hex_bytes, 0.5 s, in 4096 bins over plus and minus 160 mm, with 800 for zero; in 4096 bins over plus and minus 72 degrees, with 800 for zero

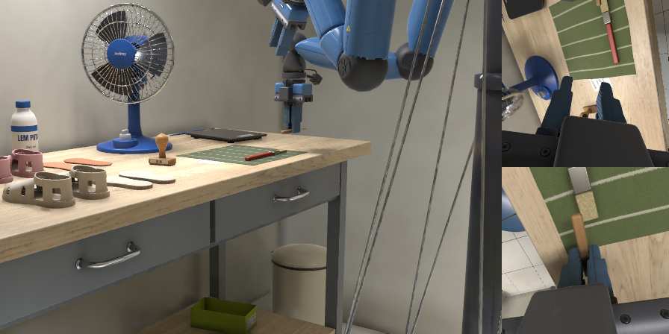R 117 206 1809, 0 100 1, -78 0 63, 10. L 67 -14 1627, -24 85 47, 37 53 -77, 30. Base. Camera 1124, 0 17 99, 100 -1 0

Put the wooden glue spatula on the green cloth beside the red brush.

D51A2D836800801782FFF800800800800800800AD2800800800
